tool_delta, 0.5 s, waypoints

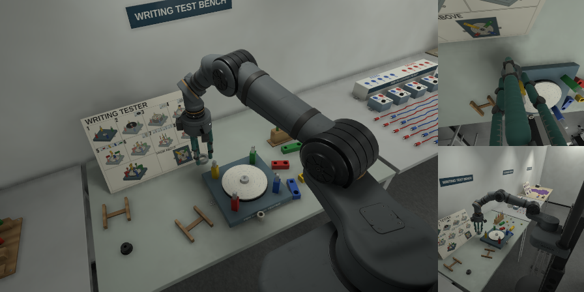R -113 695 732, 0 100 1, 44 0 90, 47. Base. Camera 786, -4 66 75, 100 7 0

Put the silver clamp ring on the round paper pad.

R442495430500499500497 B500500500
